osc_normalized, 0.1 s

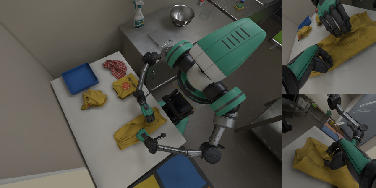R 352 -19 858, 1 40 -92, 4 92 40, 31, tips 15 24 125, 21 70 126, 4 70 125, -13 69 122, -28 71 109. L 474 60 837, -1 0 -100, -1 100 0, 0, tips 15 -39 123, 21 -53 125, 4 -55 124, -12 -50 122, -28 -53 109. Base. Camera 629 162 1916, -28 -34 -90, -83 55 5

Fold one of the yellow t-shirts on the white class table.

[0.001, 0.007, 0.000, 0.000, 0.000, 0.000, 0.39, 0.000, 0.000, 0.000, 0.000, 0.000, 0.000, 0.000, 0.000, 0.000, 0.000, 0.000, 0.000, 0.000, 0.000, 0.000, 0.000, 0.000, 0.000, 0.000, 0.000, 0.000, 0.92, 0.000, 0.000, 0.000, 0.000, 0.000, 0.000, 0.000, 0.000, 0.000, 0.000, 0.000, 0.000, 0.000, 0.000, 0.000, 0.000, 0.000, 0.000]
